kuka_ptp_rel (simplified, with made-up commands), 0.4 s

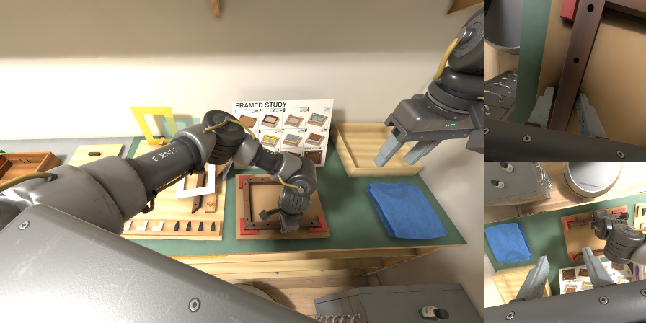R joints 133 24 -114 117 -68 32 157, 450 -170 462, 0 0 -100, -42 91 0, 50. L joints 70 -6 -112 77 -67 -15 106, 428 -21 44, 0 0 -100, 92 38 0, 34. Torso joints 835. Base. Head 20 52. Camera 121 25 763, 58 21 -79, 34 -94 0

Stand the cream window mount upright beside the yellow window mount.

R: PTP_REL {A1 0.00, A2 -0.02, A3 0.02, A4 0.03, A5 0.01, A6 -0.01, A7 0.05}
L: PTP_REL {A1 1.69, A2 1.01, A3 1.46, A4 3.20, A5 -2.51, A6 0.39, A7 2.59}
